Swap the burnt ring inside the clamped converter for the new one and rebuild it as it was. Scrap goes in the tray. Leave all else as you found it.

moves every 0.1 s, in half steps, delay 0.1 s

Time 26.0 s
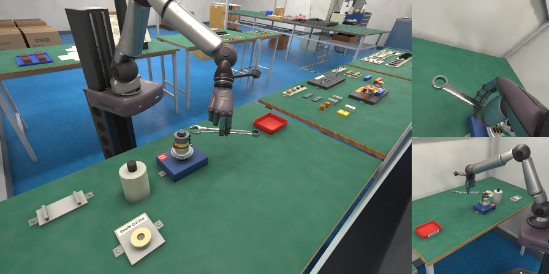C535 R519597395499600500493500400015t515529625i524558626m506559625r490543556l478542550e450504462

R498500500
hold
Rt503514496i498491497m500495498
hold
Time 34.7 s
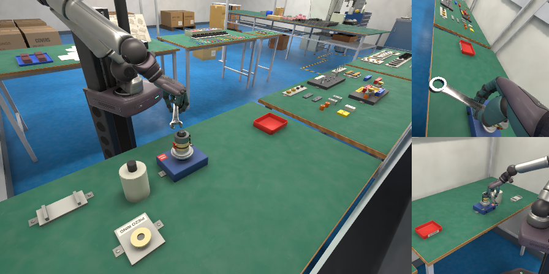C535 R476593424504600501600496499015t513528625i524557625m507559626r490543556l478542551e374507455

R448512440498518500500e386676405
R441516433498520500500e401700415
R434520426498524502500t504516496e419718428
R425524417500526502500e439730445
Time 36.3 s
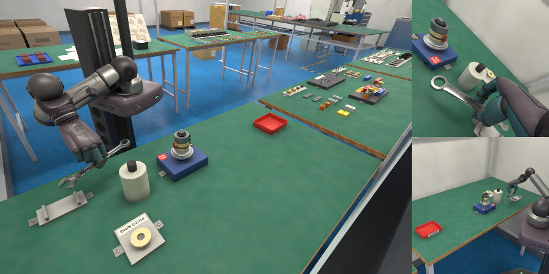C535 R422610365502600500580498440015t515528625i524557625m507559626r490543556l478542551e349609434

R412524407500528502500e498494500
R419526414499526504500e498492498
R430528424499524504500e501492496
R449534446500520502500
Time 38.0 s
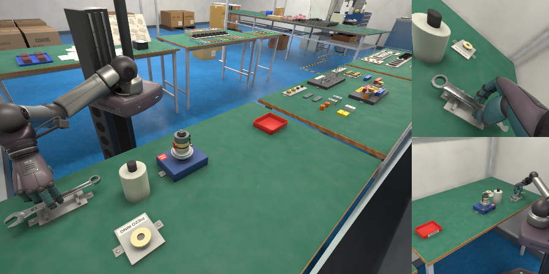C535 R401624343500600500562500422015t515528625i524557625m507559626r490543556l478542551e350612435

hold
hold
R502502502
R502504502
R500504502
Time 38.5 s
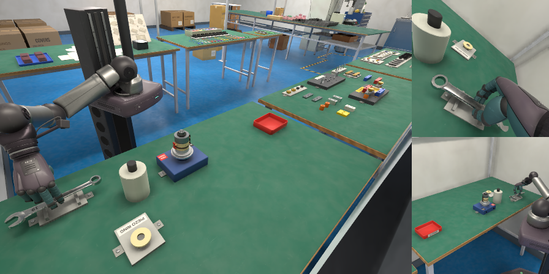C535 R402624343500600500562500422015t515528625i524557625m507559626r490543556l478542551e350612435

hold
hold
hold
R502506498505502505500
R503514496511504510500
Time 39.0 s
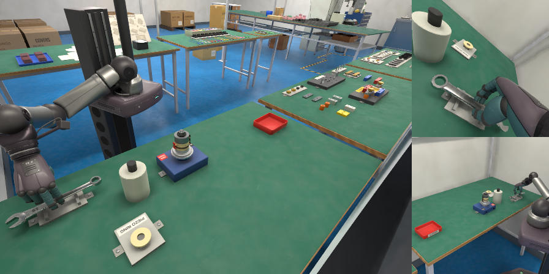C535 R401625343500600500562500422015t515528625i524557625m507559626r490543556l478542551e350612435

R505516497
R502514498
R502512502502500502500
R500510502
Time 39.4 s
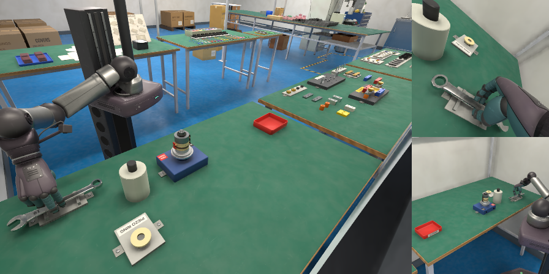C535 R402627343496600505561506421015t515528625i524557625m507559626r490543556l478542551e351611433

hold
hold
hold
Rt502512497i498492498m499496499
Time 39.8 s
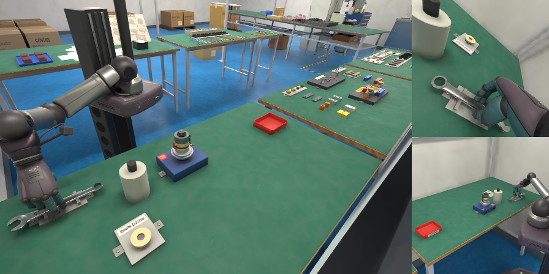C535 R402629343496600505561507421015t515528625i524558625m507559626r490543556l478542551e351611433

Rt501504499i499497499m500499499
Rt500499500i500501500m500501500
R502500502t500497500i500503500m500503500
Rt500495500i500505500m500505500
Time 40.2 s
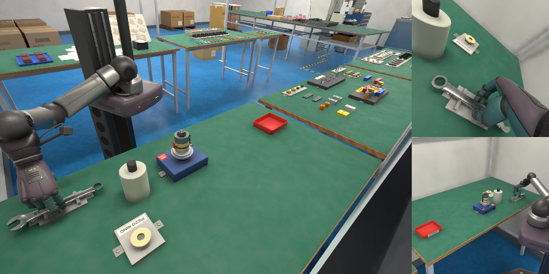C535 R402629343496600505561507421018t515526625i524559626m507560626r490543556l478542551e351611433

Rt500492499i500513499m500511500r500498503l501498502
Rt500497499i500510499r500497504l500499503
Rt500500499m500506500r500498506l500498505
Rt500503500
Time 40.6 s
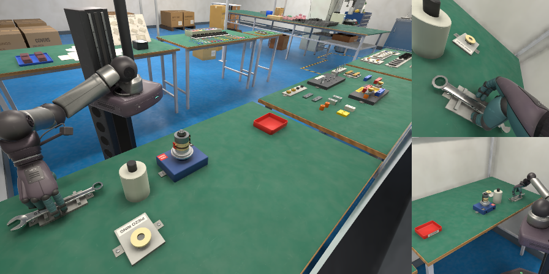C535 R402629343496600505561507421035t515521625i524570625m507570626r490541559l478541553e351611433

Rr500500502
R500496502r500500502l500500502
R500484502r500500502e503498496
R500468500l500500502e503488490
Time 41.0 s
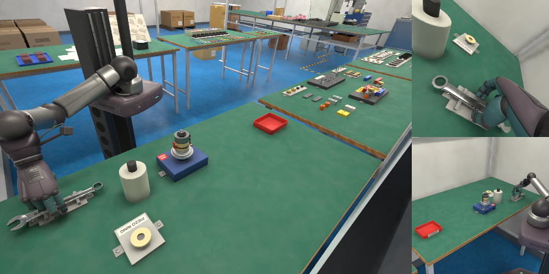C535 R402629343496600505561507421033t515523625i524571625m507571626r490540563l478540557e351611433

R504450499r500500502e502476484
R506438497r500500502e503464478
R518438488498502500500l501500501e508462473
R532446476496504497500e517466468
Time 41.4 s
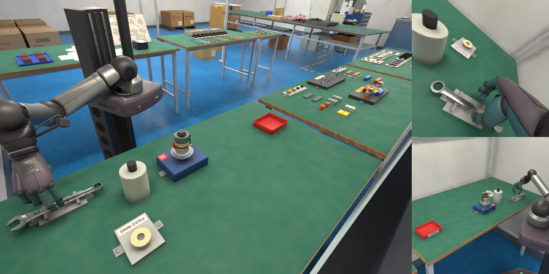C535 R402620342496600505561507421033t515523625i524571625m507571626r490540566l478540559e351608431

R550464462495506495500e528474461
R561476452493508495500e536480459
R559486454493508495500e536486463
R550488461e533490468
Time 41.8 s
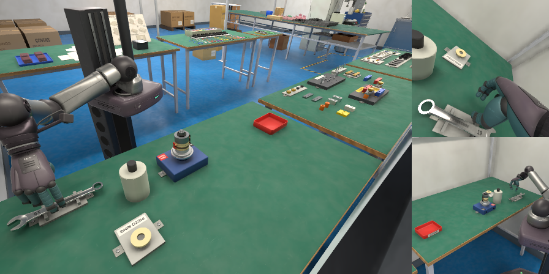C535 R410614336498600502558503419033t515523625i524571625m507571626r490540566l479540559e355603425

R534494474496504497500
R523494483
hold
R504498499498500500500
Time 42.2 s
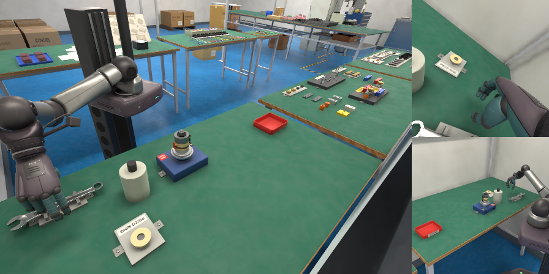C535 R416613331500600501556501417033t515523625i524571625m507571626r490540566l479540559e359601420

hold
R500498502
hold
hold
Re490482503
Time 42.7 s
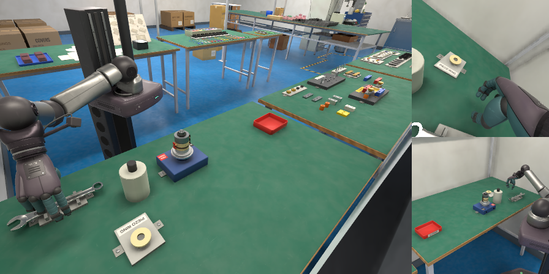C535 R416613330500600500556500417033t515523625i524571625m507571626r490540566l479540559e360601420

R502498502e470448510
Re455412516
Re455390518
Re461382521
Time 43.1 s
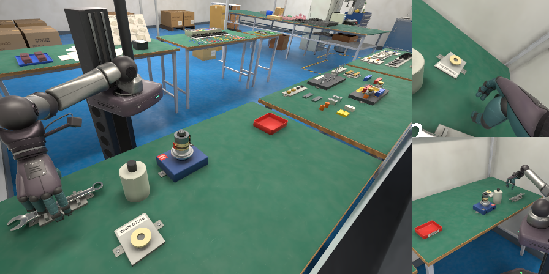C535 R417613330499600500557500418033t515523625i524571625m507571626r490540566l479540559e356594421

hold
R500500502
hold
hold
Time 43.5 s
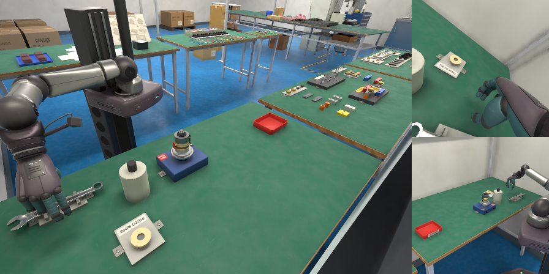C535 R416613330500600500556500417033t515523625i524571625m507571626r490540566l479540559e351579424

hold
hold
R500500502
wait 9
R500498502
hold
hold
hold
hold
Re499408510
Re502368514
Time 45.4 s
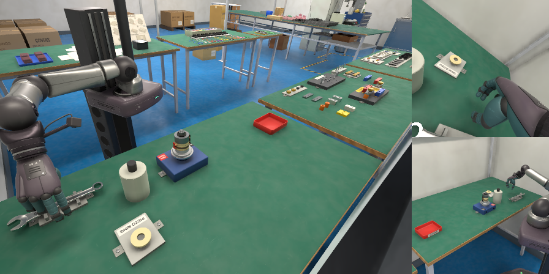C535 R416613330500600500556500417033t515523625i524571625m507571626r490540566l479540559e351579424

Re512352518
Re522378515
Re533388513
Re539398509
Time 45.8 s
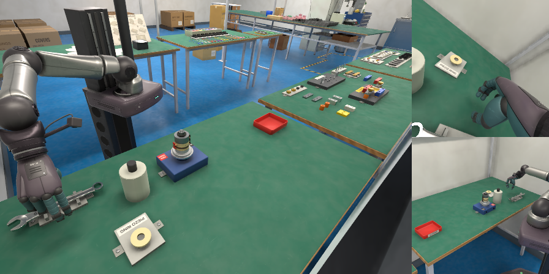C535 R416613330499600500557500418033t515523625i524571625m507571626r490540566l479540559e352557427

R500498502e546408506
Re552416505
Re554424503
Re558432502
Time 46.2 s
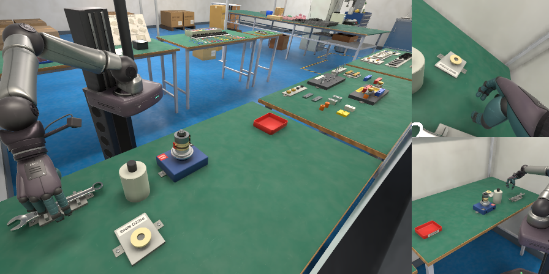C535 R416614331500600500557500418033t515523625i524571625m507571626r490540566l479540559e359541428

Re558440502
Re559446500
Re559452500
Re561456498
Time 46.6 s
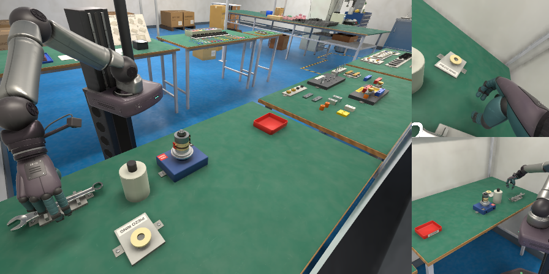C535 R416613331500600500557500418033t515523625i524571625m507571626r490540566l479540559e369530429

Re561462498
Re561466496
Re555472498
hold
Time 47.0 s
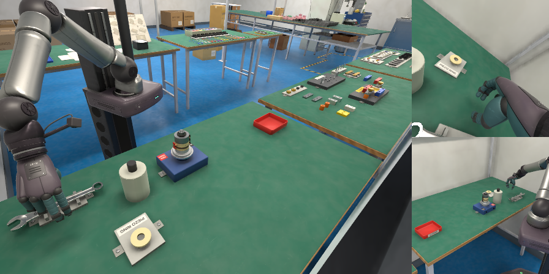C535 R416613330500600500557500418033t515523625i524571625m507571626r490540566l479540559e380522429

R500498502
hold
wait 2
Rt500499500i500501501m500499499
Rt499492501i498510502m499491494
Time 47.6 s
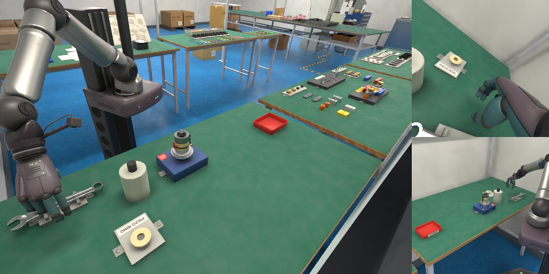C535 R416613330500600500556500417033t515523625i524571625m507571626r490540566l479540559e384520428

Rt500479501i496523502m498480479
Rt500470499i494529499m499475461
Rt500473497i494524496m501483459
Rt500483497i495513496m501495475
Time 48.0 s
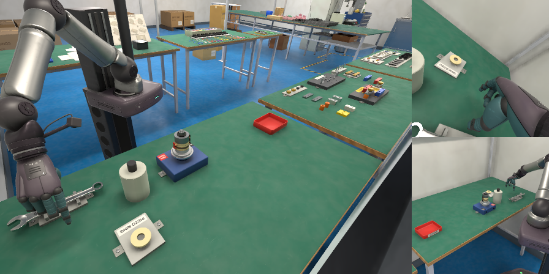C535 R416613330500600500556500417058t515499625i519598626m505546594r490540566l479540559e384520428

Ri497505498m501498491
Rm500500495
hold
hold
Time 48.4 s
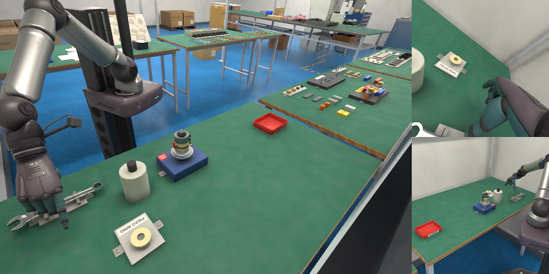C535 R416613330500600500556500417072t515487623i515606623m506543576r490540566l479540559e384520428

R514492514500510500500t500512502i500488502
R530486528500522500500t500517502i500482502
R552476550500538500500t500515501i500484501
R566470566500548500500t500510500i500488500
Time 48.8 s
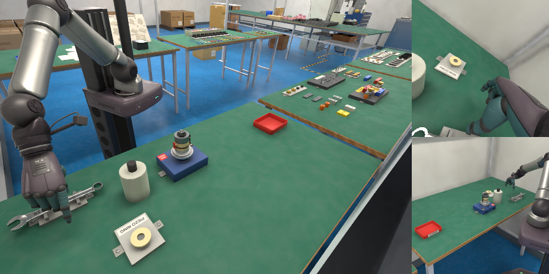C535 R419612333500600500550500413052t515501625i515591626m506544574r490540566l479540559e387518430

R574466575500556500500t500509500i500488500
R576464577500558500500t500512500i500488500e648432579
R576462575500558500500t500511500i500488500e644448583
R575462573500556500500t500509500i500490500e628462584
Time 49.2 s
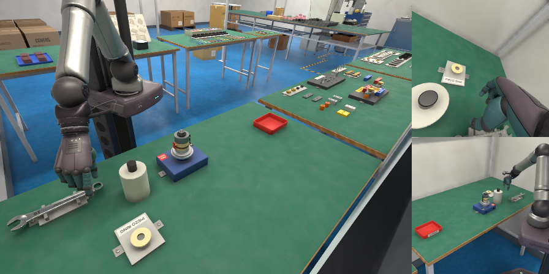C535 R432607345500600501520501402032t515513625i515577625m506544574r490540566l479540559e408505440

R575462573500556500500t500509500i500495500e611474584
R576462575500558500500t500499500e593480584
R580460580500562500500t500504499i500493499m500500499r500500499l500500499e580486580
R585460585500566502500i500497499m501500500r499500500l500499500e566492574
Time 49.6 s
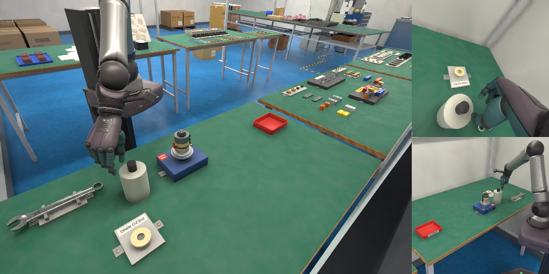C535 R445601358501600501487501401022t515520625i515570626m506544574r490540566l479540559e428499455

R587458587500568502500t501509498i501493498m500500499r500500499l500500499
R589458587500570502500t500503500i499502500m500500501r500500501l500500501
R589458587500568502500t500503500i500497500m499500500r501500500l501500500
R591460587502568502500t500506499i500493499m500500497r500500497l500500498
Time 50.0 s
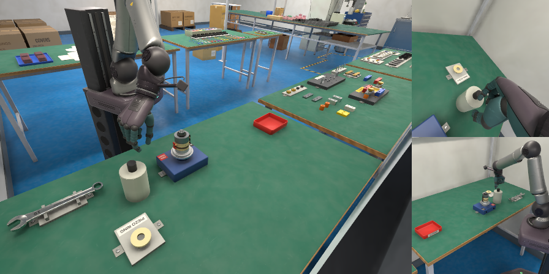C535 R460594372501600500449500414014t515526624i516566624m506543574r490540566l479539559e438498467

R589462587502568500500t500499500i500502500m500500501r499500500l500500501
R587466585502566500500t500498501i499505501m500500501r500500501l500500501
R578474578502562500500r500500502
R562490563502552500500
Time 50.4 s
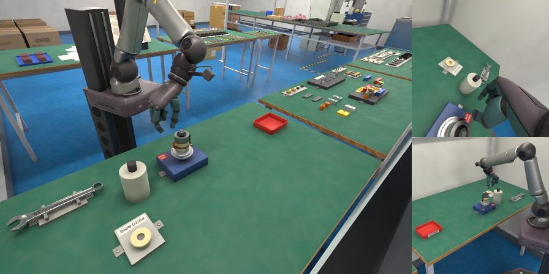C535 R475587386501600499420500440014t515526624i515567625m506543574r490540566l479539559e446500471

R546510547504544501500
R530534530504534501500
R518548517502524500500
R507546509502514500500
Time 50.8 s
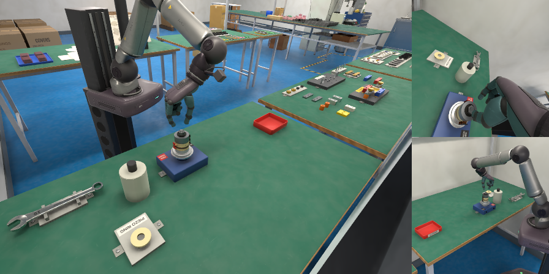C535 R483590394500600500408500462016t515525625i515568625m506543574r490540566l479539560e454504471

R501536504
R498526502
R498520500
R498512500
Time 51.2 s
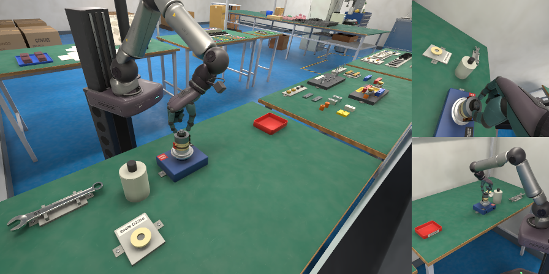C535 R484596395500600500406500466016t515525625i515568625m506543574r490540566l479539560e458507469

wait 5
R496500499
hold
hold
hold
